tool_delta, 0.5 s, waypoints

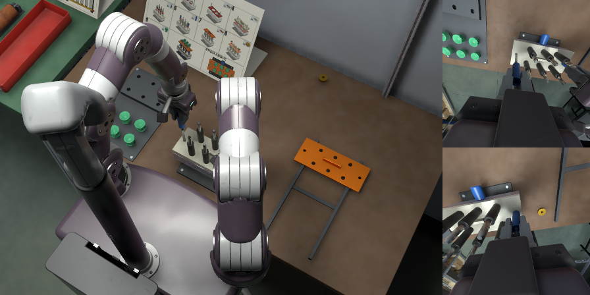R 4 1425 700, 0 100 0, 86 0 -51, 18. L -157 1335 794, 0 100 -1, 86 0 -51, 18. Base. Camera 1573, -3 89 46, 100 3 0

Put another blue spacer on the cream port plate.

R501500502500500500482 L500500512500501500482
